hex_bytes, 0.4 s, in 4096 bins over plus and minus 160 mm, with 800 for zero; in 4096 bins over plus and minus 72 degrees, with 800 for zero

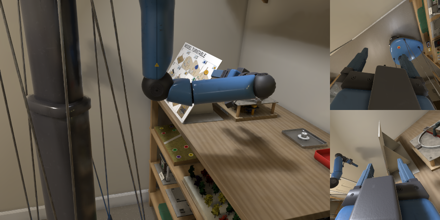R 230 294 1017, -35 19 92, 84 50 22, 70. L -465 394 1324, 0 100 0, 90 0 -43, 94. Base. Camera 1367, 1 39 92, 100 -4 0

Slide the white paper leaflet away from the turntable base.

80080080080080080041680080080080080080000083A7E583B
